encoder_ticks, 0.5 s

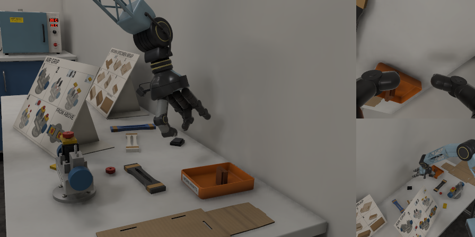R joints -25 49 13 84 -36 40 -11, 784 414 100, 30 -6 -95, 33 94 5, 44, tips 0 -35 157, 30 122 159, 0 33 160, -30 122 159. Torso joints 503. Base. Camera 955 -534 399, -18 95 -26, 98 19 2
1759,2606,2197,3006,1635,2500,1926,44,0,-35,157,30,122,159,0,33,160,-30,122,159,503,0,0,2048

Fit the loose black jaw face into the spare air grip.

1851,2640,2381,3036,1505,2344,1460,44,0,-35,158,30,126,155,0,32,160,-30,125,156,503,0,0,2048
